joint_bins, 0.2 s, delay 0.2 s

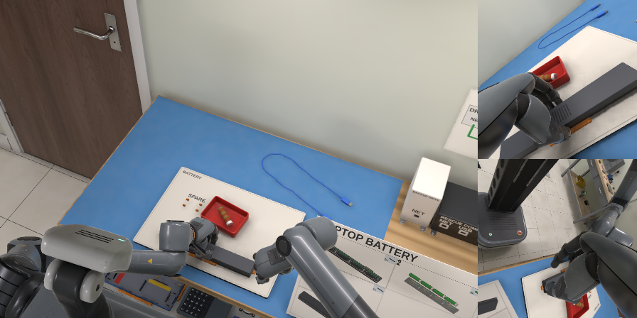R joints 32 82 -33 132 107 -70 -81, 430 -188 185, 31 2 -95, -57 80 -17, 13, tips 17 26 123, 25 67 125, 6 44 75, -13 40 66. L joints 27 35 -62 111 8 -74 73, 508 31 35, -3 -6 -100, -100 4 3, 38, tips 16 -19 124, 26 -74 125, 6 -74 125, -14 -42 57. Torso joints 692. Base. Camera -197 -337 1409, 59 23 -78, 38 -92 2

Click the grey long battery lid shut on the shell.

128 128 128 128 128 128 128 35 128 128 128 128 128 128 128 128 128 128 128 128 128 135 129 141 124 126 132 141 128 133 128 129 123 128 128 124 128 128 129 132 128 128 128 128
